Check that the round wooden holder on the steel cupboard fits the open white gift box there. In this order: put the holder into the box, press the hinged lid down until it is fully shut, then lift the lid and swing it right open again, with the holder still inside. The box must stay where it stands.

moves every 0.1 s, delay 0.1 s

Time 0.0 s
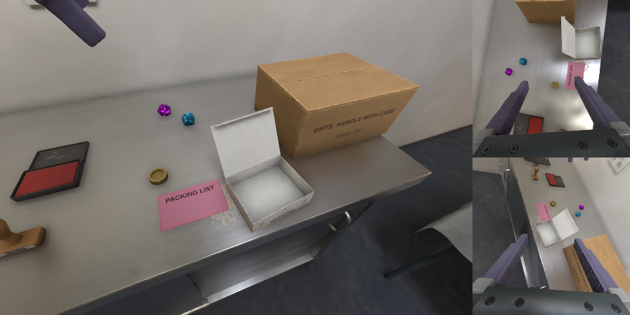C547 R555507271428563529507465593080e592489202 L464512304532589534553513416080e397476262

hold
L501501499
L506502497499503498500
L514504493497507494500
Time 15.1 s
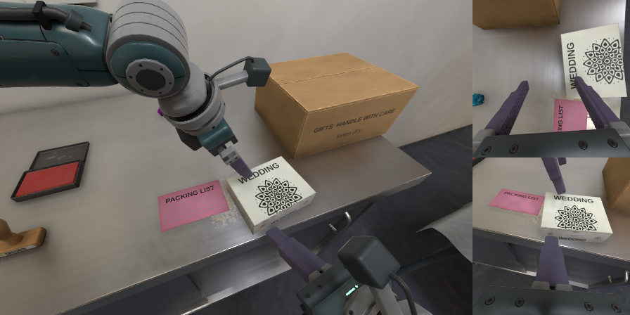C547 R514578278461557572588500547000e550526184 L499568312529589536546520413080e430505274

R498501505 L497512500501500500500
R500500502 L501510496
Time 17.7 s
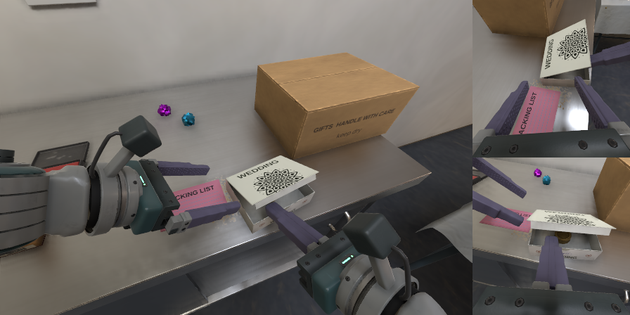C547 R515574287458545579588500547000e556524191 L494569293563560549561502421080e408509250

hold
hold
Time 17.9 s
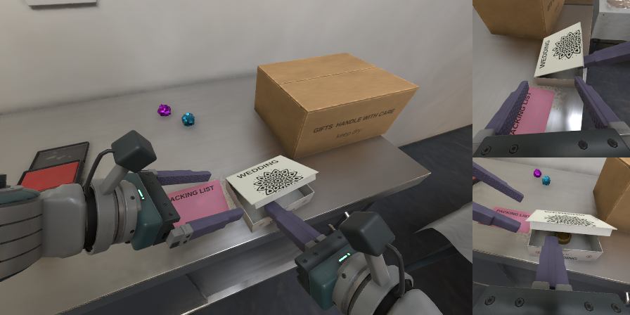C547 R515574288458545579588500547000e556524192 L495569291565557551562500421080e408511245

hold
R500504498 L507503505
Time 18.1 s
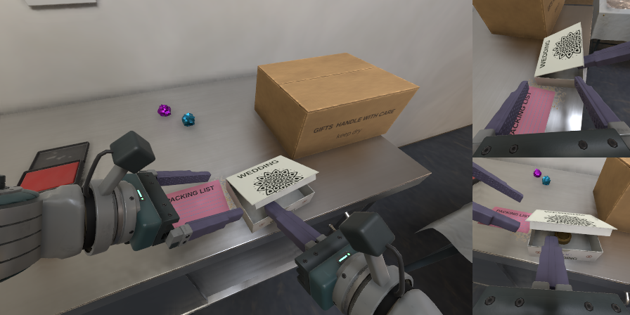C547 R515574288458545579588500547000e556524192 L495569291565557551562500421080e408511245

L513505510
L515501514
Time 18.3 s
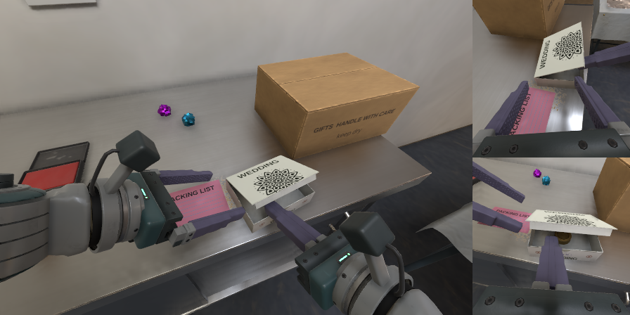C547 R515574288458545579588500547000e556524192 L496570292565557551562500421080e409512245

L511496515
L504486515
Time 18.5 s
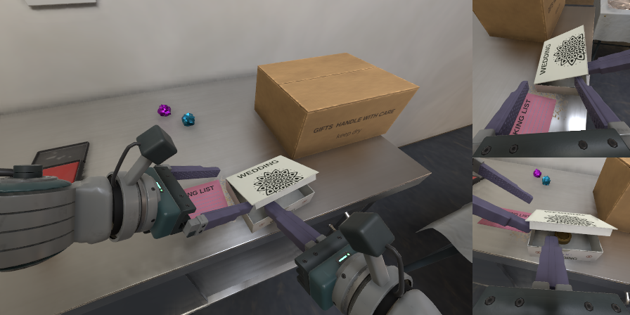C547 R515574288458544579588500547000e556524192 L500570296565557551562500421080e413513249

L496477516
L491475517
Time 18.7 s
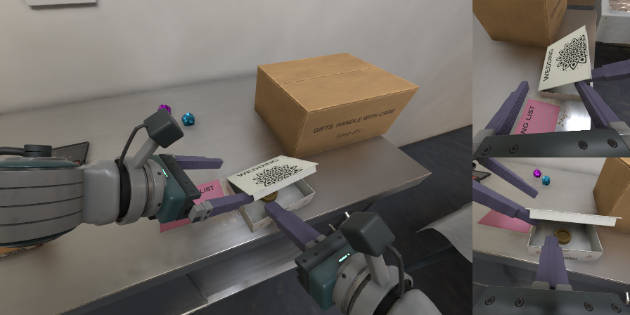C547 R515574288458544579588500547000e556524192 L500567298565557551562500421080e413512251

L488477521
L487483524
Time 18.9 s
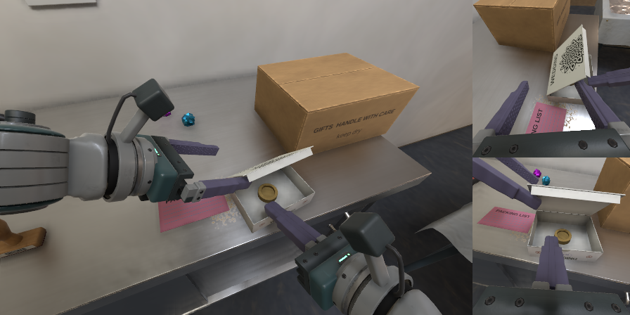C547 R515574288458544579588500547000e556524192 L498562302564558550562500421080e410508255

L486488526
L485494528
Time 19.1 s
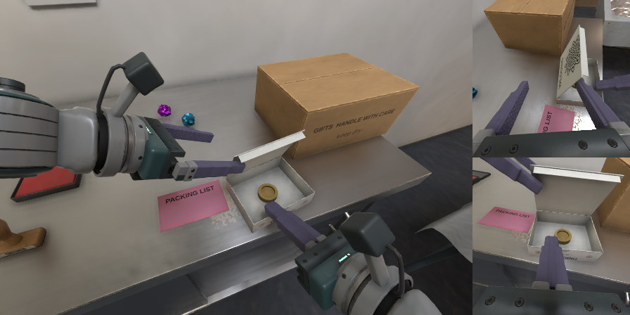C547 R515574288458544579588500547000e556524192 L495558307564557550562500421080e408504258

L485499528
L485505528
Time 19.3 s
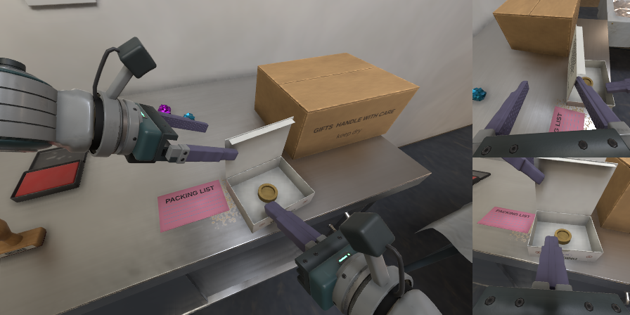C547 R515574288458544579588500547000e556524192 L492557312565557550562500421080e407501261

L486509526
L488512521
